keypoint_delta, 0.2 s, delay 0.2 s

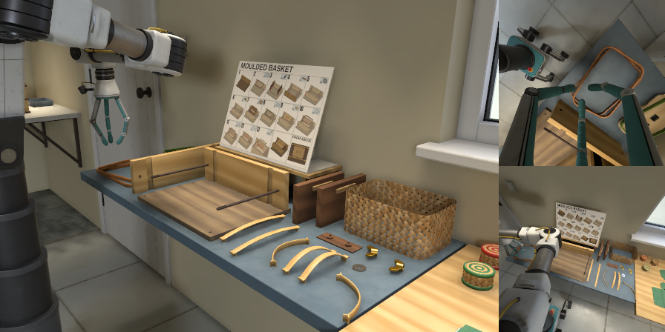R -459 334 1421, 1 100 0, 59 0 81, 30, tips 0 -22 199, 18 10 200, -19 11 200. Base. Camera 483, 0 28 96, 100 0 0

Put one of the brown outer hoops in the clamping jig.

R503498496503501505497501497t500500500i500500500m500500500 B511522500
